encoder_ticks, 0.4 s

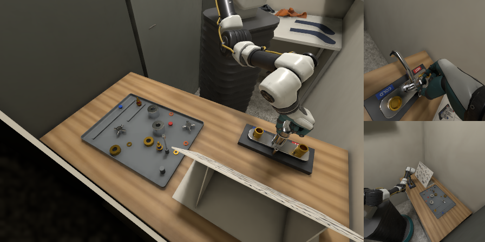R joints 46 7 61 39 -90 -61, 609 -198 118, 0 1 -100, 45 89 1, 16, tips 15 26 125, 16 68 125, 6 45 69, -10 42 62, -22 41 56. Torso joints 448. Base. Camera 808 -639 589, -61 20 -76, 36 93 -4
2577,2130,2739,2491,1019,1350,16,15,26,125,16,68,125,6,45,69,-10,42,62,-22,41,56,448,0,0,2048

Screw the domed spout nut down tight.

2576,2130,2740,2490,1020,1351,23,14,21,124,16,73,125,6,45,68,-10,42,62,-21,41,55,448,0,0,2048
